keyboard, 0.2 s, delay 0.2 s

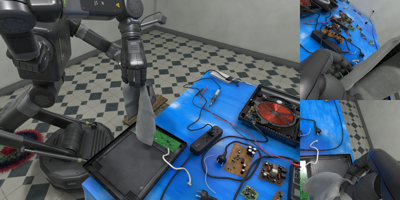R -36 358 540, -2 100 8, 19 9 -98, 1, tips 16 42 122, 21 58 125, 4 56 125, -12 52 122, -28 55 109. L -40 508 612, -17 36 -92, -99 -6 16, 44, tips 15 -18 125, 21 -76 125, 4 -77 125, -12 -77 122, -28 -79 109. Camera 667, 0 63 78, 100 0 0

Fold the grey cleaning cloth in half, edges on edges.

R> x1 L> x10 thumb 0 -1 0 index 0 2 0 middle 0 1 0 ring 0 1 0 little 0 1 0
